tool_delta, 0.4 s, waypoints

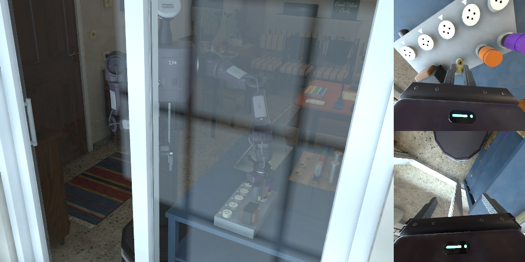R -149 834 1468, 0 100 0, 99 0 11, 110. L 284 862 1300, 0 100 0, 87 0 49, 19. Base. Camera 961, 1 40 91, 100 -3 0

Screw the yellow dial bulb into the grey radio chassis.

R500500500500500500500 L500502501500500500482 B500500500
